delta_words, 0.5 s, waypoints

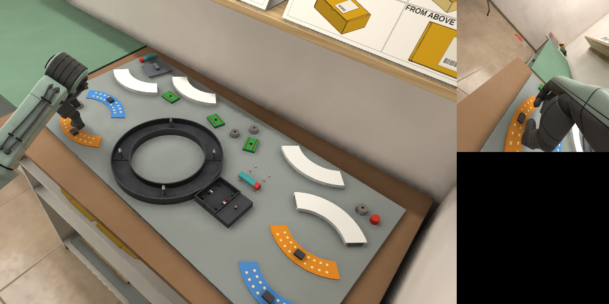R -407 695 769, 12 98 13, -74 0 67, 18, tips 22 30 129, 23 82 130, 8 52 90, -14 48 80. Base. Camera 1510, 4 72 69, 100 -5 0

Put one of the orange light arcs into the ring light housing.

R down 12 tipaway 0 close 1t500500500i500500500m500500500r501500501
